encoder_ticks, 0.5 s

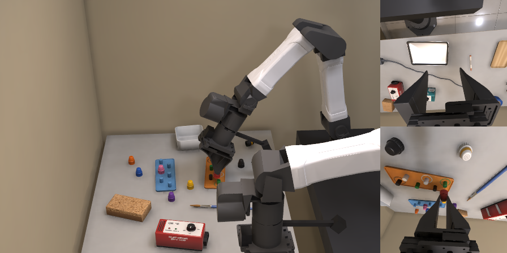R joints 10 10 125 16 94 6, 419 -241 56, 49 2 -87, -5 100 0, 15. L joints 0 4 98 78 90 1, 306 302 190, 1 0 -100, -2 100 0, 75. Camera 469 1142 1044, 2 -85 -52, -100 0 -4
2166,2162,3467,2230,3115,2122,15,2044,2088,3160,2940,3074,2056,75

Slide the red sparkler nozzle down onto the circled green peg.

2170,2162,3486,2203,3118,2125,5,2044,2088,3160,2940,3074,2056,75
